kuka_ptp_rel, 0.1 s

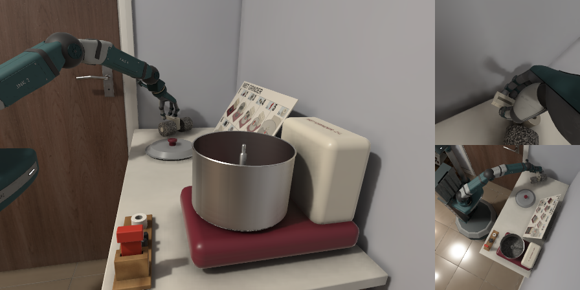R joints -53 53 57 32 20, 501 626 850, -13 17 -98, 80 60 0, 23, tips 9 37 124, 23 69 125, 4 81 125. Torso joints 477. Base. Camera 556 -628 1149, 15 93 -33, 99 -14 4

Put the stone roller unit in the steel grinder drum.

PTP_REL {A1 -0.60, A2 -0.42, A3 0.47, A4 0.30, A5 -2.07}
GRIP(7.7)
